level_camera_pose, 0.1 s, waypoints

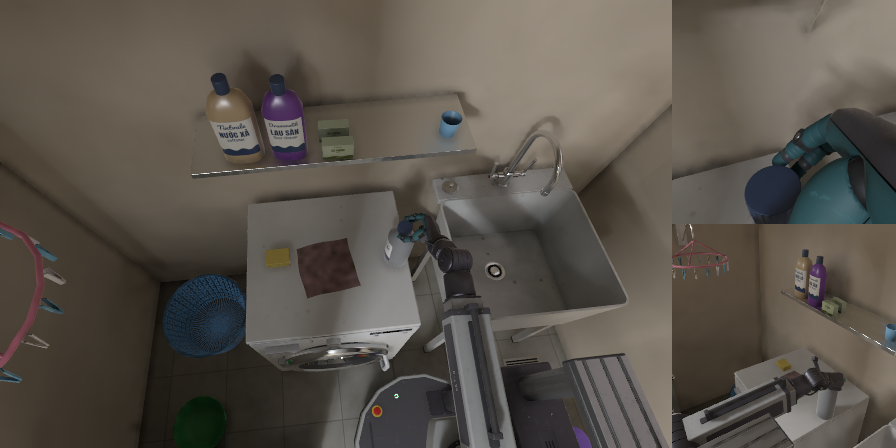R 207 1011 531, -64 70 31, 43 0 91, 53, tips 22 12 122, 25 80 123, 5 79 123, -8 28 67, -17 31 59. Camera 1243, -1 88 48, 100 2 0
R552753383436570531543500591053t500500500i500500500m500500500r500500500l500500500

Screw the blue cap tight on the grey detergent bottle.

R552751382435572522531500595059t494499500i499504500m501506500r499501507l500500506
